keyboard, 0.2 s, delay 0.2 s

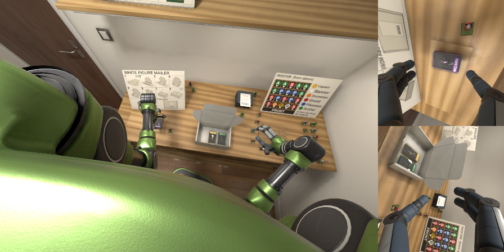R 365 704 255, -42 56 72, -23 -83 51, 50, tips 0 -34 146, 12 33 146, -12 33 147. L -222 899 430, 3 96 27, -12 27 -95, 100, tips 0 59 145, 12 -59 146, -12 -58 147. Base. Head 22 67. Camera 999, 0 92 39, 100 0 0

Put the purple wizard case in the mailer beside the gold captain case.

L> s1
